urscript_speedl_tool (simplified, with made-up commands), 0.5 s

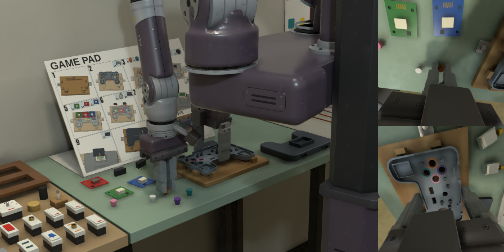R 37 510 1324, 0 100 -1, -63 0 77, 83. L -71 524 1159, 0 100 1, 78 0 63, 13. Base. Camera 546, -1 32 95, 100 4 0

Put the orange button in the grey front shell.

right: speedl(in_tool([-0.041, 0.024, -0.054, -0.01, 0.00, 0.17]), a=5)
right: rq_move(29)
left: speedl(in_tool([0.015, 0.032, -0.052, 0.00, 0.00, 0.00]), a=5)
left: rq_move(232)
set_base([0.000, 0.000, 0.000])
